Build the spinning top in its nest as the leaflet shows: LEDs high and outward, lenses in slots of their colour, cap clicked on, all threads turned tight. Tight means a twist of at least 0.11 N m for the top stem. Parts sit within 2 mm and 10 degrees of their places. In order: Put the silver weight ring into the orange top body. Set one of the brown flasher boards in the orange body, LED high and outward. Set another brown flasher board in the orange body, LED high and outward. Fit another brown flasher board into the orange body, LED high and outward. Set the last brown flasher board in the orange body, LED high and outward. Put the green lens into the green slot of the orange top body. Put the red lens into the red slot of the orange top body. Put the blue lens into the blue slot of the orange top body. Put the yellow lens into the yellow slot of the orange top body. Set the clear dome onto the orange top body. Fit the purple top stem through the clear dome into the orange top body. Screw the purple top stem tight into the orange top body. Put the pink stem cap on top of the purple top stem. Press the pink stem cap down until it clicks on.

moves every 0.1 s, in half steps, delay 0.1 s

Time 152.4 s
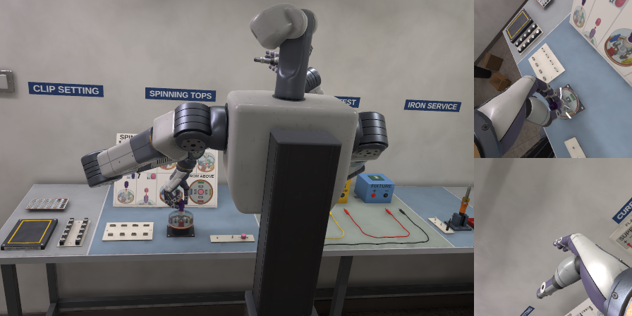C521 R526539622408488538539492592096t515488623i521606624m504606625r487607622l472604602e603618573 L463667576535594504593465509015t517468624i524440625m506437625r490459561l479460556e412613518

L503504505501610498500t500477491i498510496m500513494l500500498
L505504504501614498500t501475490i498511496m500514494r500499497l500500498
L507504504500614500500l500499498
L507502504498616499500
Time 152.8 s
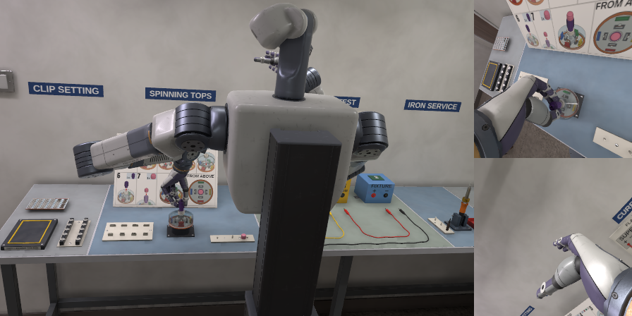C521 R526539622408488538539492592096t515488623i521606624m504606625r487607622l472604602e603618573 L463667577528594479575465444014t516468624i524441625m506437625r490459558l479460553e407606516

L507502501498616499500t501475490r499499499l500499499e482466490
L506504500498614499500
L507504498498614499500
L507504495498614499500
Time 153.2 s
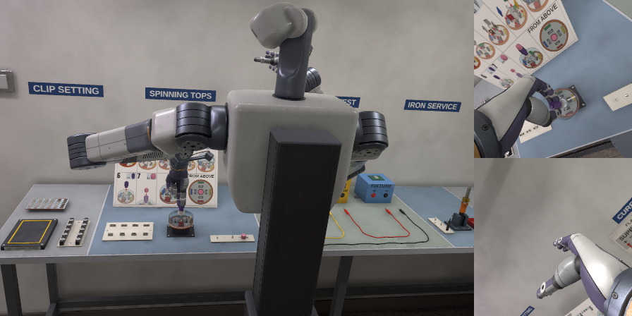C521 R526539622408488538539492592096t515488623i521606624m504606625r487607622l472604602e603618573 L463667577503593465510464407014t516468624i524441625m507437625r490458557l478458551e404600514

L504504495498614499500
L502504494498614499500
L502504494497616500500
L501504493497614500500e506490527
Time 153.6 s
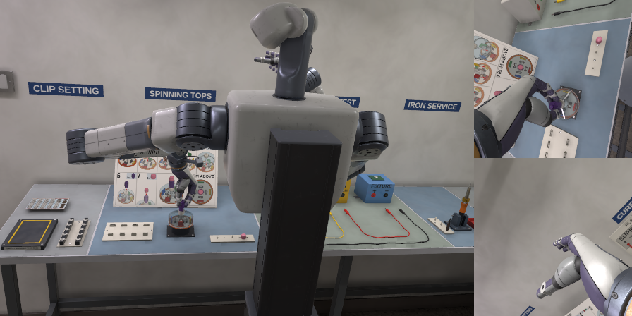C521 R526539622408488538539492592096t515488623i521606624m504606625r487607622l472604602e603618573 L463667577476594474439465429014t516468624i524441625m507437625r490458557l478458551e403597515

L499504492497614500500
L497504492497616500500
L497504492499616502500
L495504493497616503500t500475490i498510496m499515493r500499499
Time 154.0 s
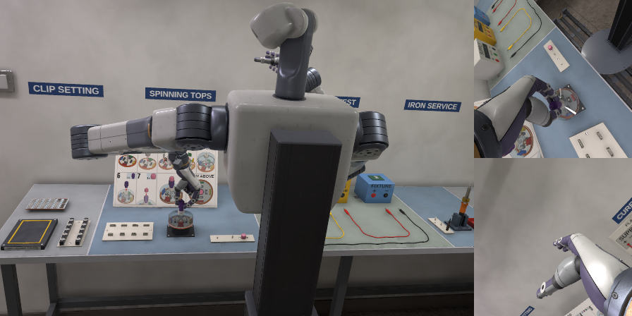C521 R527539622408488538539492592096t515488623i521606624m504606625r487607622l472604602e603618573 L463667576465594499407465495014t516468624i524441625m507437625r490458557l478458551e404596520

L494504495497614503500
L493504496497614503500
L493504496500616503500e513492530
L493502499500614503500
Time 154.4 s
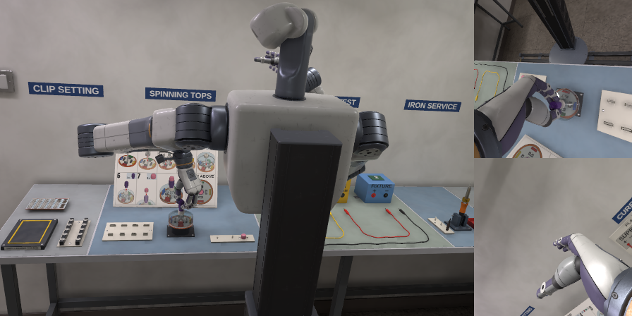C521 R527539622408488538539492592096t515488623i521606624m504606625r487607622l472604602e603618573 L463667576475593525432465565014t516468624i524441625m506437625r490457556l478458551e407596526

L492502501500616503500
L493504502500616503500
L492504503500616503500
L493502505500612503500
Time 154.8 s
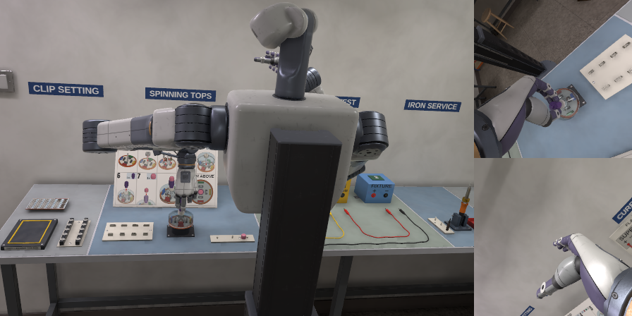C521 R526539622408488538539492592096t515488623i521606624m504606625r487607622l472604602e603618573 L463667576501593536500464593014t516468624i524441624m506437625r490457556l478458551e408594530

L496502505500590503500
L499502504502564501500e501486508
L499502504502536501500
hold
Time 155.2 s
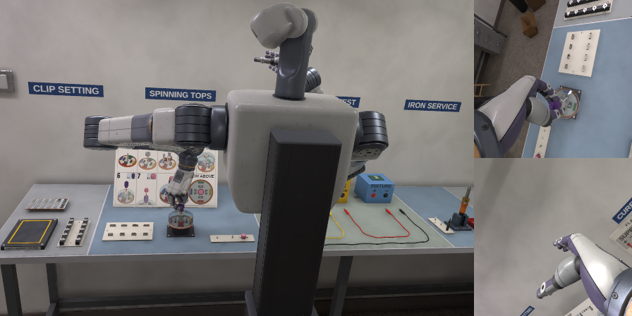C521 R526539622408488538539492592096t515488623i521606624m504606625r487607622l472604602e603618573 L463667576522594528557465574014t516468624i524441624m506437625r490457556l478458551e409592532

hold
Lt499475490i498509497
Lt499481493i499507498m499511495
Lt500493498i500502499m500504498
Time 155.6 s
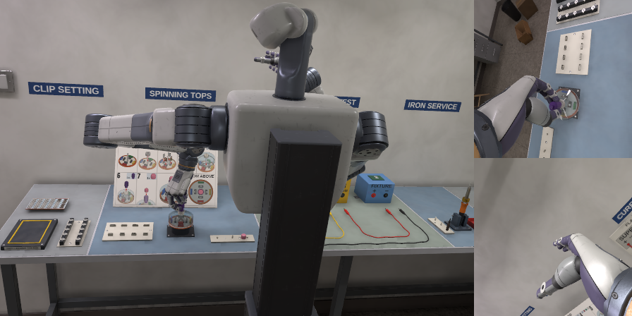C521 R526539622408488538539492592096t515488623i521606624m504606625r487607622l472604602e603618573 L463667576523594526561465571014t516468624i524441625m506437625r490457556l478458551e409591532

Lt501501500i500499500m500499500
Lt501503500i500497500m500497500
L502502501t500505500i500496500m500495500
hold
Li500497500m500498500
